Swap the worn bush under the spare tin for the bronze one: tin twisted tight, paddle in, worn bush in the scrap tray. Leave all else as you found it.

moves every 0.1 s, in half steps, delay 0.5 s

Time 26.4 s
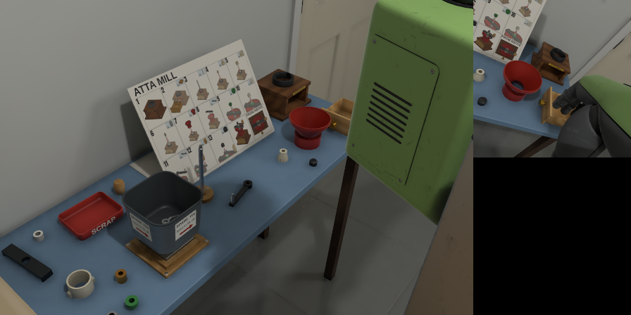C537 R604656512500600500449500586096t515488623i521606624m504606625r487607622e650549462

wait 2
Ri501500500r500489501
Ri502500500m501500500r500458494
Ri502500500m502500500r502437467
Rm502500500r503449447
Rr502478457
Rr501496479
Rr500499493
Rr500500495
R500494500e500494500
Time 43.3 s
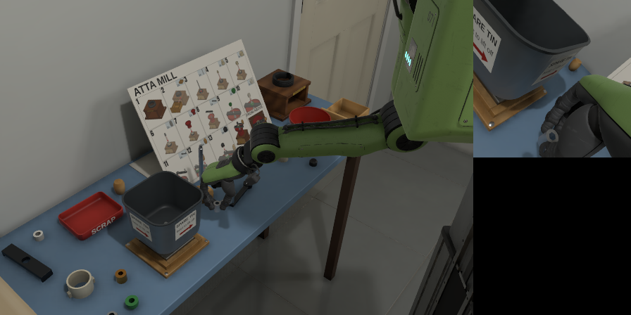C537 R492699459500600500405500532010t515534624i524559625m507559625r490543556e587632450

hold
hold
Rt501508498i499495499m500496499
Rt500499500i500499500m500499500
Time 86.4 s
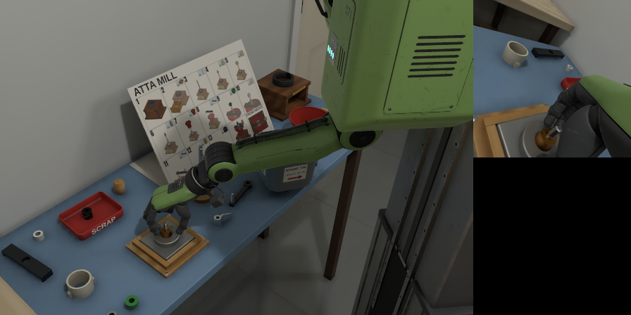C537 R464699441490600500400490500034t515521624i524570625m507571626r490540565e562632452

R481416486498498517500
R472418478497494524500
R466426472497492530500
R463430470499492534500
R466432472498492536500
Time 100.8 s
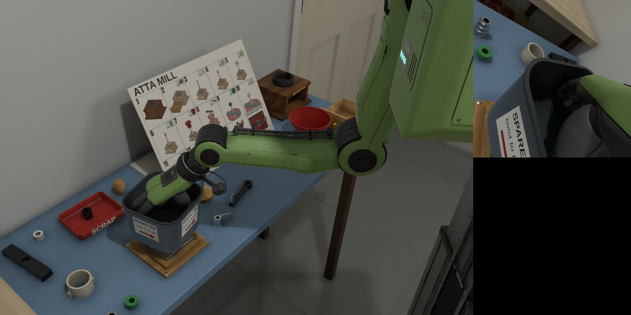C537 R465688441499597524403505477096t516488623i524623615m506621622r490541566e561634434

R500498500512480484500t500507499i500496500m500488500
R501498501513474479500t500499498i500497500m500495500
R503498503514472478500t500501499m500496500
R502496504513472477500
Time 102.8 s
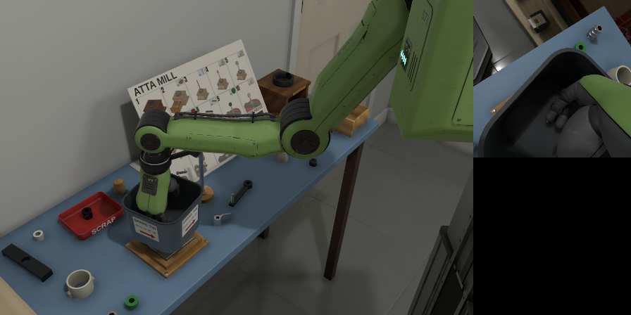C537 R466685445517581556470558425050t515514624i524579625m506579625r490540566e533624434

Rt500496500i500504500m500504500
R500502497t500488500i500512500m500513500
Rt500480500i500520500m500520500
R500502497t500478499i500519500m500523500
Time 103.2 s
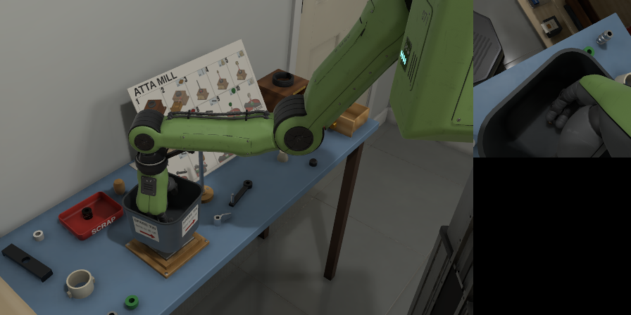C537 R466685445517581557477559423050t515514624i524579625m506579625r490540566e530623434

R500502497t500483498m500515500
R500502500500502500500t501483496i500507498m500509499
R499504499t501481495m500508498
Rt501478493m500508498
R500504497500508500500t501476492i500503499m499509497
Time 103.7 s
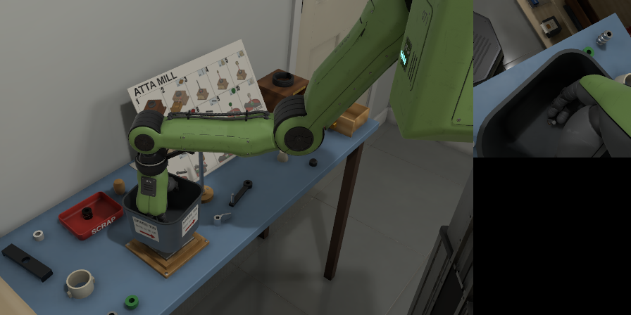C537 R465685445517581557477559423072t515504625i524591626m506591626r490540566e530623434

R501506496500518500500t501474491m499510497
R501506496500528500500t503474492m498511497
R501508496501534499500t504474491m498513496
R500508497500538497500t505473491m498514495
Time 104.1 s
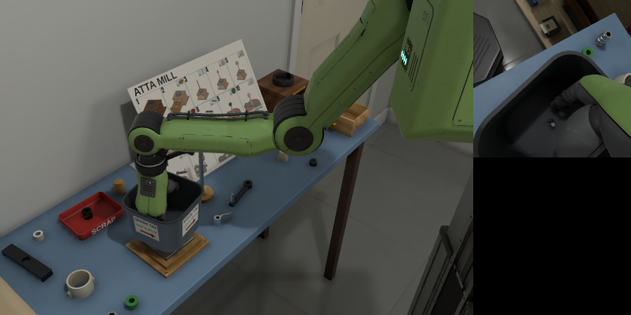C537 R465685445518581556476559423086t514501626i524603625m507601627r490540566e530622434

R500510497501540499500t507473490m498515494
R500510500501538499500t507472490m499517494
R500508503503538497500t506471489m499520493
R500508503501538496500t506470488m499522492
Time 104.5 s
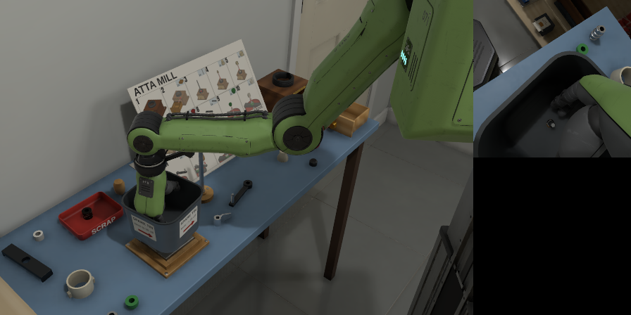C537 R466686444524581554467559426088t512499625i524604625m507601627r490540566e530622434

R500508503501538496500m499523491
R500508503503538497500t505468487m499524490
R500508503503538497500t504467486m499526490
R500508503501538499500t504466485m499527489
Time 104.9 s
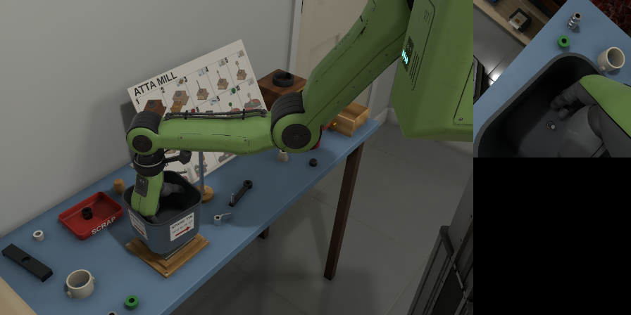C537 R466686442537581546449559437088t512498625i524604625m506598628r490540566e529621434

R499508504501538499500t507464484m499528489
R497508503503538497500t507462483m498528488
R497508503501538496500t507460482
R497508503501538496500
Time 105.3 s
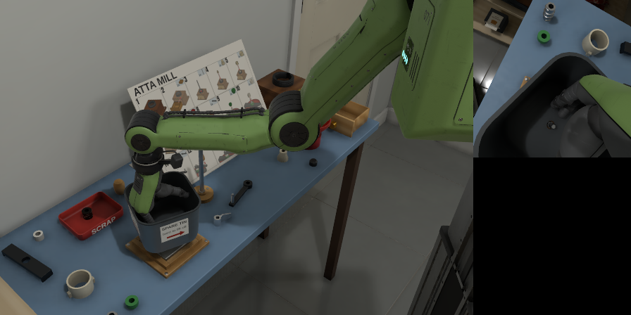C537 R466686441548580534434559454087t511499625i524604625m506598627r490540566e528621435

R496508502501538499500t507459481
R496508502501538499500t508458481
R497508503501540499500
R497508503501540499500t509457480
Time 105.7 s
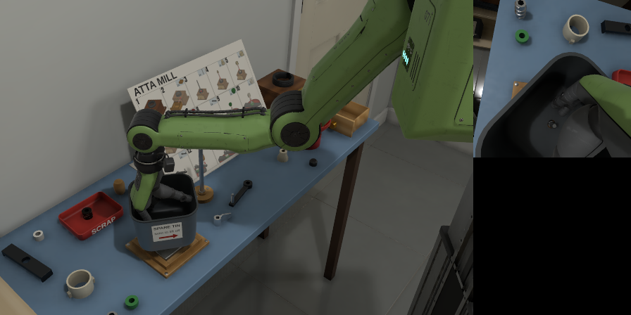C537 R467686441556581521424559473087t509501626i524604625m507602627r490540566e528621436

R497508503501540499500t510457480
R497508503501540499500t511457480
R497506503501540499500t512457481m496525488
R497506503501540499500
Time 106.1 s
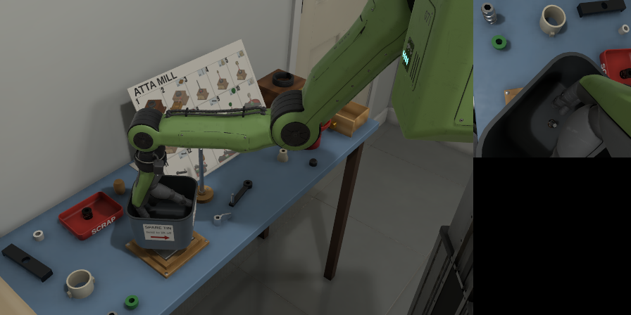C537 R467686439559580506420559495087t509501626i524604625m507603626r490540566e529621436

R497506503501540499500t514458481m494525488
R499506504501536499500t515458482
R500506506500528500500m493525489
R500506508501518501500t518457482
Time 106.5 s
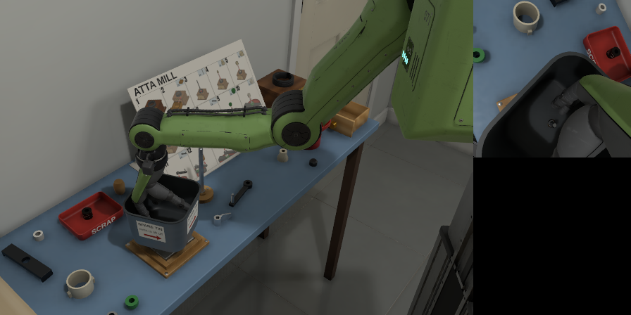C537 R466686439558581490421559516087t508501626i524604625m508603626r490540566e529622437

Rt522457482
R502506510501512499500t524457482m491524488
Rt525456482m490524489
Rt526456481
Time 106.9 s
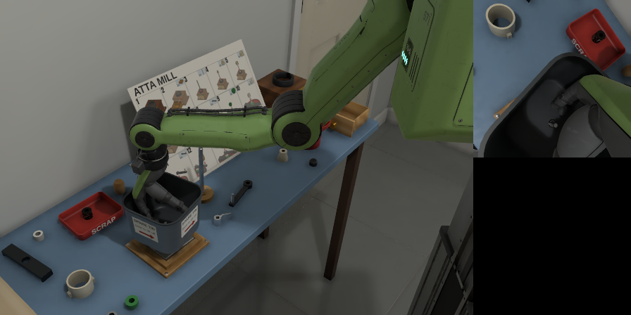C537 R466686437555580477427560534087t505501625i524604625m509603626r490540566e529622437

Rt527456481m489524489
Rt528456480m488523488
Rm488523488
Rt530455479m487524488
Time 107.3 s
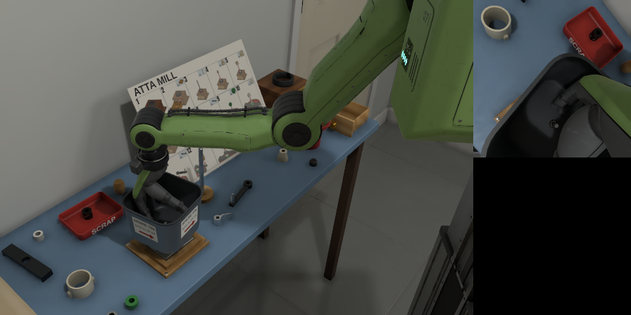C537 R465686437555580476428560536088t502501624i524604625m509604626r490540566e530622437

Rt531455479
R501506511501518499500t532455479
R501506511501524499500t533455479m487525488
R501506511501526499500t534456479
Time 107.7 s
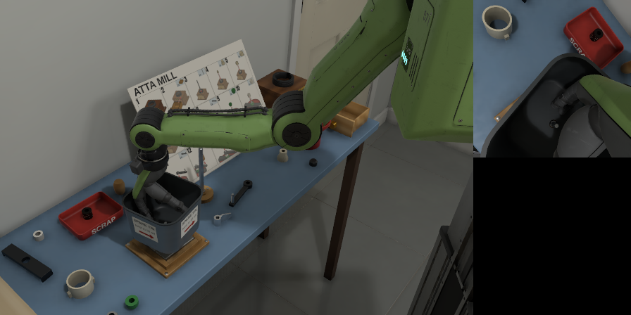C537 R466686437555580476428559535087t503502625i524604625m508603626r490540566e530622437

R501508514503528500500m486525488
hold
R502506515503524497500t538456480m485524488
hold
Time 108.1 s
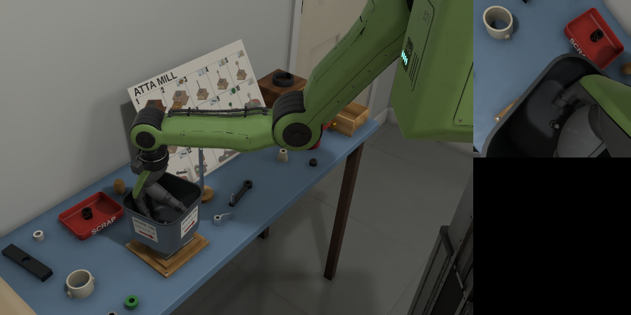C537 R465686437554580476427559535087t502501624i524604625m508603626r490540566e530622437

Rm485524488
hold
R504506517503518497500t521488499i500492501m496500498
R507502517503510497500t517499501i500488501m498492499
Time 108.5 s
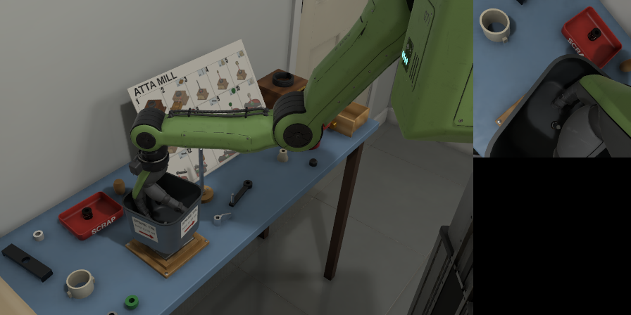C537 R465686436553581474428559537088t499501623i524604625m508604626r490540566e530622437

R508500515501504499500t515502500m499491499
R509498511503498500500t509506500i500496498m499489500
R507494507500492500500t502509500i500495499m500488500
R506492502500486500500t500510500i500491499m500488500
R504494501500488500500t500504500i500490500m500495500
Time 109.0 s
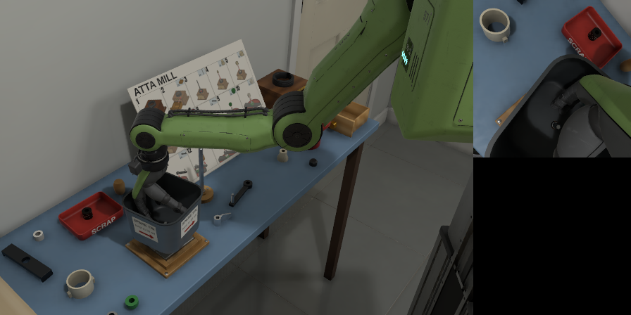C537 R465686436553581474428559537086t501501624i524602626m508603626r490540566e530622437

R501498501500494500500t500503500i500496500m500495500
Rt500506500i500497500
Rt501522497i499490499m500488498r500500498
Rt500504500i500497500m500497500r499500500
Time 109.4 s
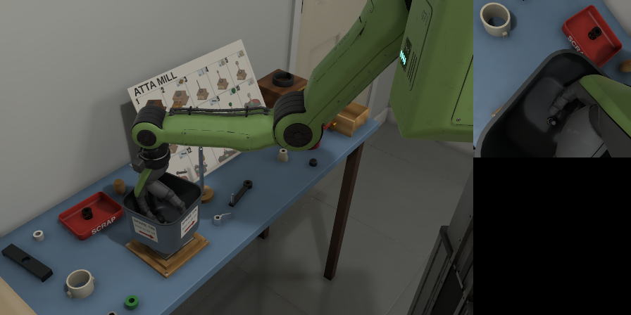C537 R467685438555580477427560534068t515506624i524591626m506589625r490540566e531623437

R499486499t500499500i500498500m500498500r500500501
R499460499t499497501i501496500m500497501r500500501
R499432499i500495500
R501410499i500495500
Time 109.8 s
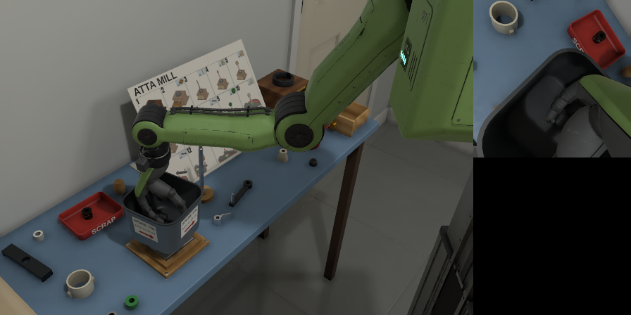C537 R467685439557580481425560529054t515513625i524582625m506581625r490540566e531623437

R503400503501500501500t501513497i499495499m500494498r500500499
R507402507502502504500t500501500i501500500m500499500r500499500
R518430519505504510500t500498500i500501500r500500501
R535474533511506521500r500500501
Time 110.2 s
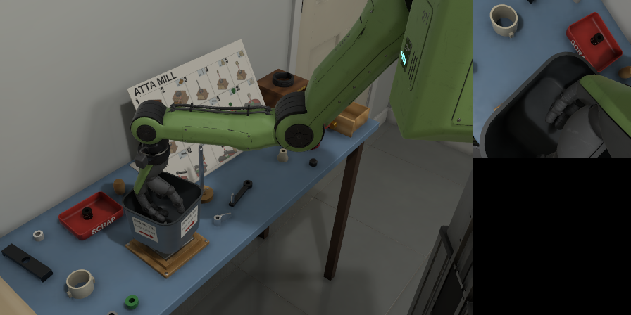C537 R467681438556580481425560530041t515520624i524576625m506576625r490540566e531623437

R548506545514508529500
R555516546515508532500
R557522548516506533500
R555528546516504533500
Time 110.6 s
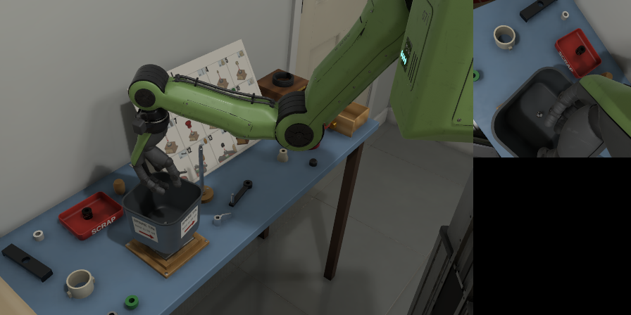C537 R468661439554582481424558531027t515528623i523570625m506569624r490540566e531623438

R554536545515502532500
R553546542513500533500
R549560535510494531500
R538576523506490524500
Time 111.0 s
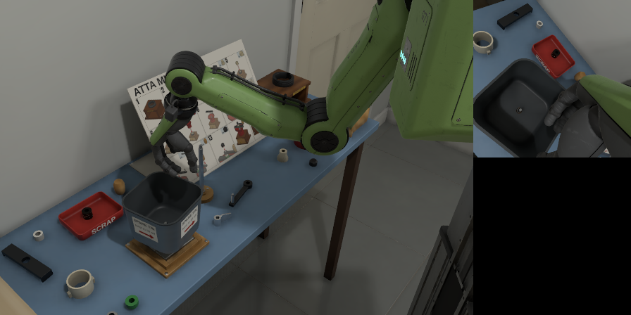C537 R476659448537592486417539539034t515522624i523572625m506571625r490540566e547630443

R526592513502488515500
R514602505500488508500
R507594501502490504500
R503572500500494503500
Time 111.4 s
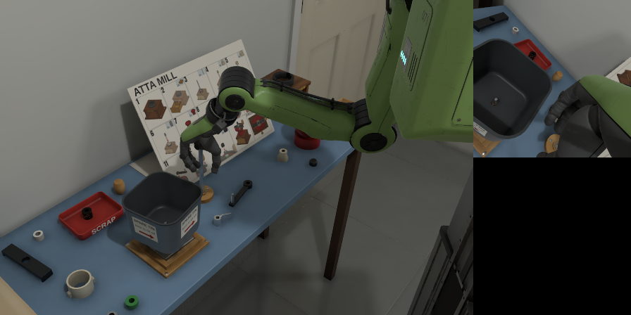C537 R486667458513599496411513544034t515522624i523572625m506571625r490540566e574633451

R500544500
R500518500500498500500
hold
hold
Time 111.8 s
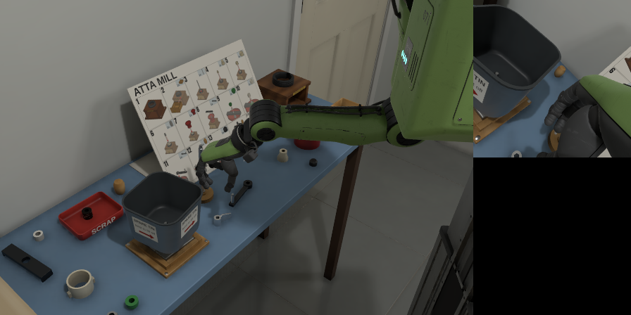C537 R492686461501600500407501536034t515522624i523572625m506571625r490540566e588632453

hold
hold
hold
R500500503
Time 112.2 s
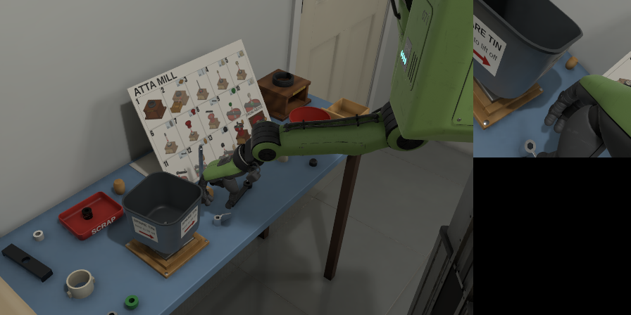C537 R493696461500600500406500533034t515522624i523572625m506571625r490540566e588632451

hold
R500500500
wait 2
R497518492500498500500
R493536483500494500500
R494542486500494500500
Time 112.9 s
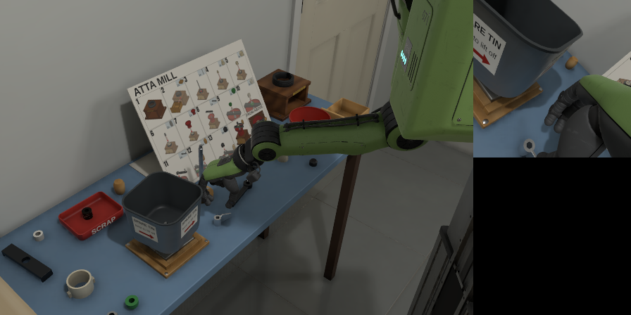C537 R493696461500600500406500533034t515522624i523572625m506571625r490540566e588632451

R498540493
R500536500500498500500
R501528501
R501516499
hold
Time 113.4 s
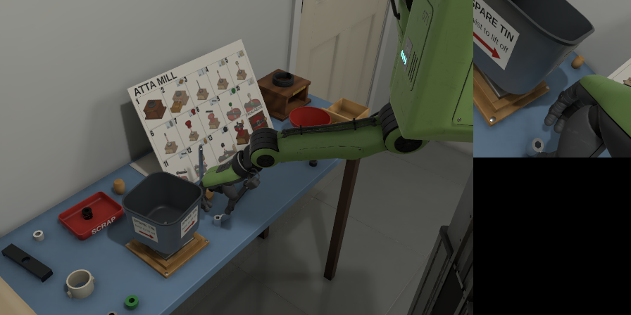C537 R492701459500600500405500531034t515522624i523572625m506571625r490540566e586633449

hold
hold
Rt500504500i500496500m500495500
hold
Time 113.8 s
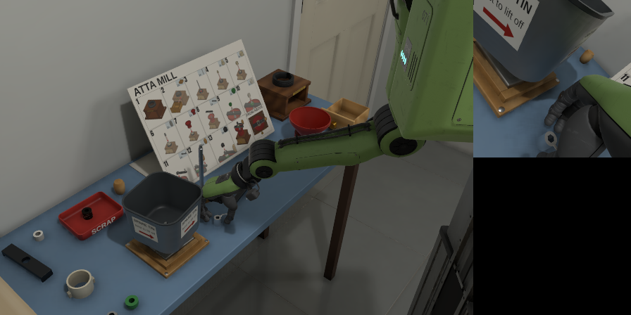C537 R492708459500600500404500530034t515522624i523572625m506571625r490540566e584633447

Ri500496500m500495500
Rt500503500i500496500m500495500
Rt500503500i500496500m500495500
Ri500496500m500495500
Rt500503500i500496500m500495500
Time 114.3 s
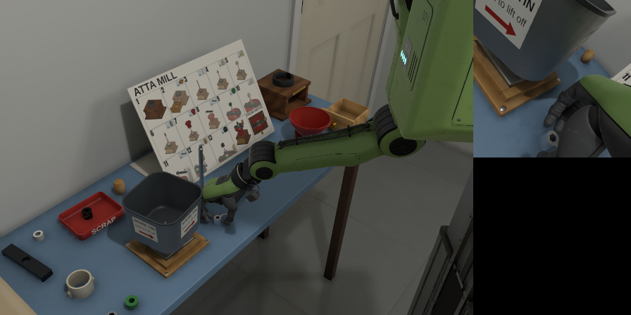C537 R492708459500600500404500529030t515524624i523570625m506569625r490540566e583633447

Rt500503500i500496500m500495500
Rt500503500i500496500m500495499
Rt500501500i500496500
Rt500499500i500496500m500500499
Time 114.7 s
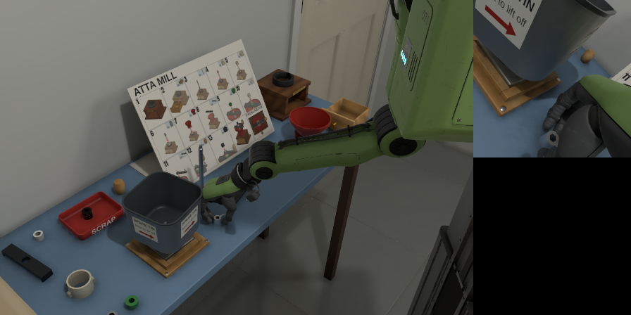C537 R492708459500600500404500529021t515528624i523565625m506562625r490540566e584633447

Ri500496500
Ri500495500m500501500
Rt500502500i500500499
Rt500508498i500499499m500498499r500500498
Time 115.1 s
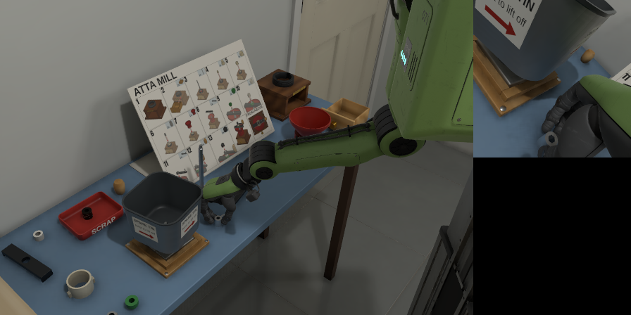C537 R492708459500600500404500529014t515530624i523560625m506558626r490540566e584633447

Rt501510498i499499499m500497499r500500497
R500486500t501508498i499497499r500500497
R500462500500502500500t501508498i499495498m500496498r500500497
R499434501500504500500t501509498i499493498m500495498r500500497
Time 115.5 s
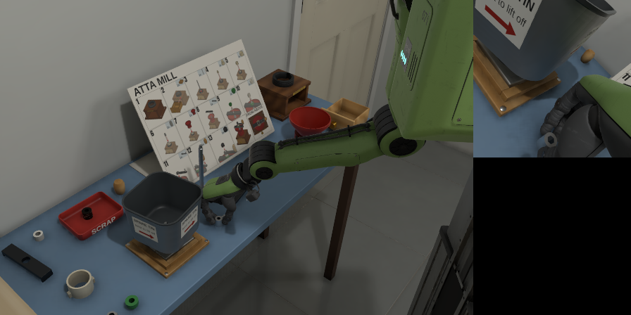C537 R492708459500600500404500529014t515528624i524556626m506558625r490540566e584633447

R500410500500506500500m500494498r500500497
R497394500500506500500t501511497r500500497
R496388499500508500500t501513497i499493498m499494498r500501497
R490388494502504504500t502515495i498492497m499493497r500501497
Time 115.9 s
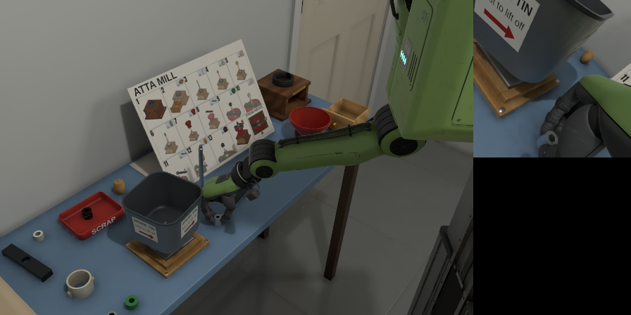C537 R492706459500600500405500530011t515532624i523558625m506558625r490540563e584633447

R481392486502500510500t502516495i498491497m499492496
R469412478502492515500r500501498
R456438469507482522500m500493497
R438466458507478519500r500501499
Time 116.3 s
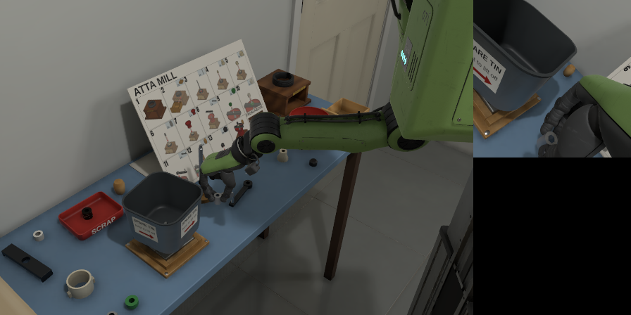C537 R491687459500600500406500534010t515531624i524557625m507557625r490540560e588632451

R416488452505480507500
R406502449502482491500
R412514446497486476500
R436538454494490473500
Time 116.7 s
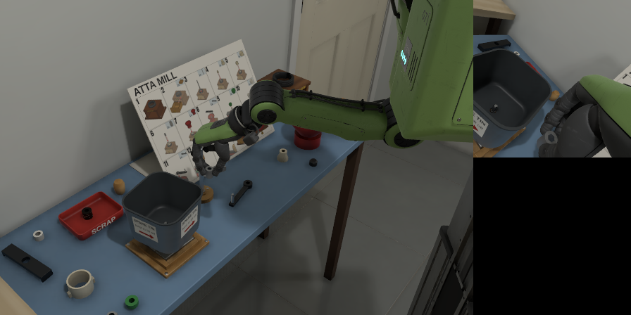C537 R486666456491600502405491531009t515532624i524557626m505556625r490542557e587632453

R469572472495494485500
R494588489498496496500
R504576498
R503548500
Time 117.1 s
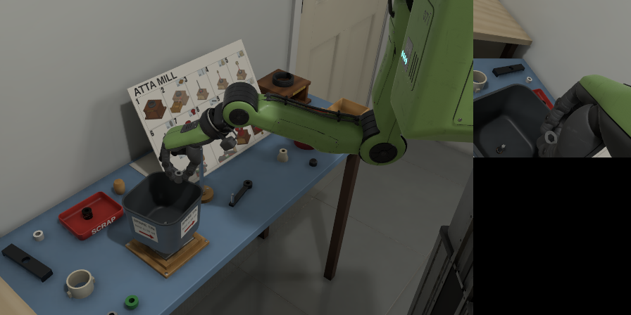C537 R469664446490599503402490517009t515532624i524557626m506556625r490542556e573635442

R500522500
hold
hold
hold
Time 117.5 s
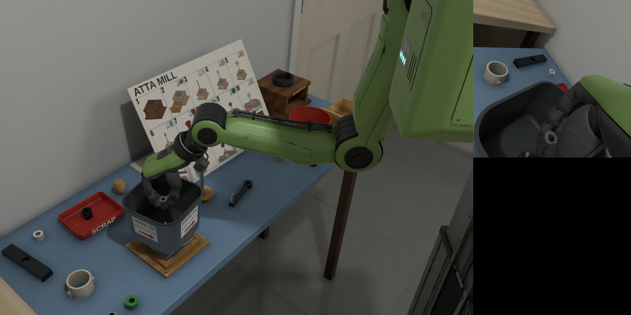C537 R463678441500600500401500513009t515532624i524557626m506556625r490542556e560634436

hold
R499514501
R496528502
R496532502
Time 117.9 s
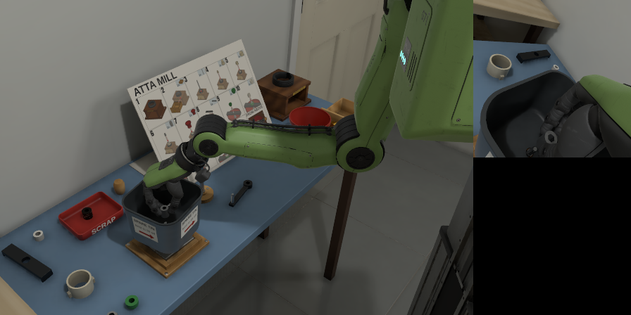C537 R463683441500600500401500513009t515532624i524557626m506556625r490542556e561634436

R499528501
R500524500
R500522500
R500520500t501515495i498490496m500494497r500501500
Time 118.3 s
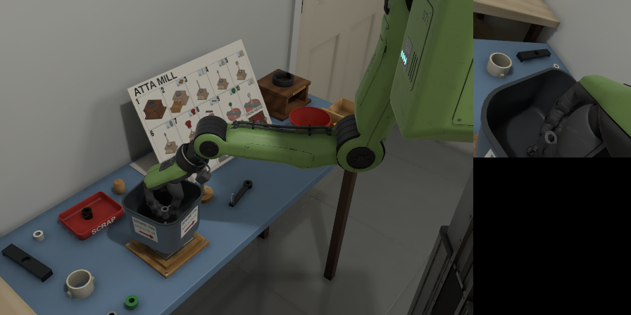C537 R463685441500600500401500513009t515532624i524557626m506556625r490542556e561634436

R500518500
R500512500
hold
hold
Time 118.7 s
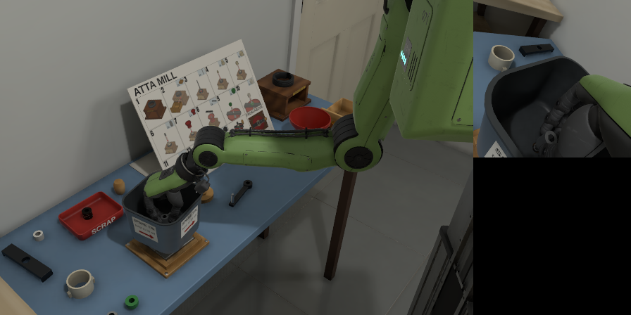C537 R463691441500600500401500513009t515532624i524557626m506556625r490542556e560634436

Rt501512497i498493498m500495498
Rt500504499i499498499m500498499
Rt500499500i500501500m500501500
R500500500t500498500i500502500m500502500
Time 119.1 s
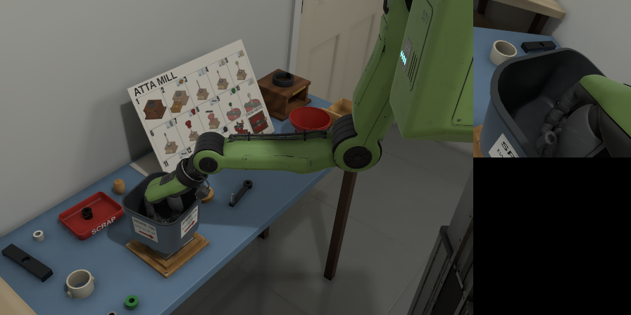C537 R463694441500600500401500513009t515532624i524556625m506556625r490543556e559634436

Rt500497500i500503500m500503500
Rt500496500i500504500m500504500
Rt500493500i500510500m500511500r500498504
Rt500496500r500499505
Rt500499500r500499505
